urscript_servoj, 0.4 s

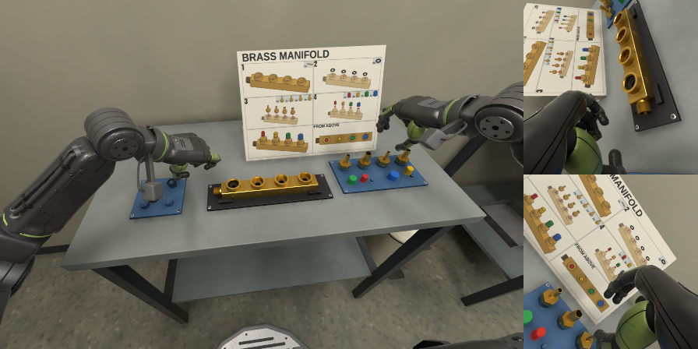R joints 21 75 -2 122 62 -65 15, 478 -371 1026, 32 -11 -94, 92 28 28, 44, tips 15 17 124, 24 76 125, 6 77 125, -10 41 66, -21 39 60. L joints 55 37 -44 115 60 -81 -15, 488 105 952, 32 13 -94, -37 93 0, 22, tips 17 -21 106, 17 -73 108, 6 -43 74, -10 -40 66, -22 -39 59. Torso joints 378. Base. Head -7 47. Camera 101 -11 1346, 67 -8 -74, -12 -99 0
servoj([0.3622, 1.3081, -0.0280, 2.1231, 1.0859, -1.1421, 0.2637]) # right
rq_move(137) # right
set_thumb([0.015, 0.017, 0.124]) # right
set_index([0.024, 0.076, 0.125]) # right
set_middle([0.006, 0.077, 0.125]) # right
set_ring([-0.010, 0.041, 0.066]) # right
set_little([-0.021, 0.039, 0.060]) # right
servoj([0.9611, 0.6508, -0.7749, 2.0138, 1.0452, -1.4061, -0.2647]) # left
rq_move(197) # left
set_thumb([0.017, -0.021, 0.106]) # left
set_index([0.017, -0.073, 0.108]) # left
set_middle([0.006, -0.043, 0.074]) # left
set_ring([-0.010, -0.040, 0.066]) # left
set_little([-0.022, -0.039, 0.059]) # left
set_torso([0.378])
set_base([0.000, 0.000, 0.0000])
set_head([-0.1221, 0.8256])

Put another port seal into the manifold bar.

servoj([0.3608, 1.3084, -0.0274, 2.1211, 1.0864, -1.1410, 0.2623]) # right
rq_move(135) # right
set_ring([-0.010, 0.040, 0.066]) # right
servoj([0.8852, 0.8076, -0.6949, 1.9539, 1.0972, -1.3163, -0.3665]) # left
rq_move(196) # left
set_thumb([0.016, -0.021, 0.107]) # left
set_index([0.016, -0.073, 0.108]) # left
set_base([0.000, 0.000, -0.0001])
set_head([-0.1232, 0.8251])
